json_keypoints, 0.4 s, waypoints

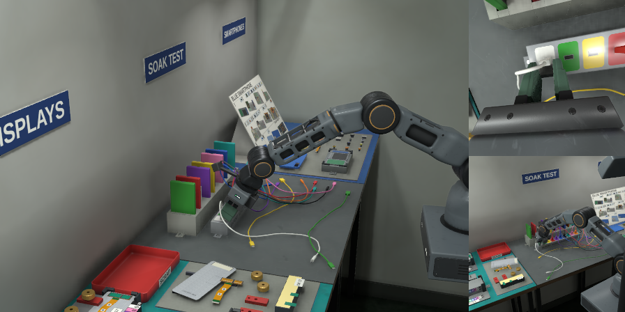R 727 94 61, 50 -4 -87, -10 -100 0, 20. Base. Camera 374 1641 802, 20 -92 -34, -98 -21 0
{"arm": {"points": [667.4, 99.1, 165.2, 729.0, 113.8, 61.3, 725.1, 73.7, 61.1]}, "base": [0.0, 0.0, 0.000]}

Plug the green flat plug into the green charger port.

{"arm": {"points": [618.4, 77.9, 236.7, 658.4, 84.3, 121.9, 661.5, 44.6, 127.9]}}
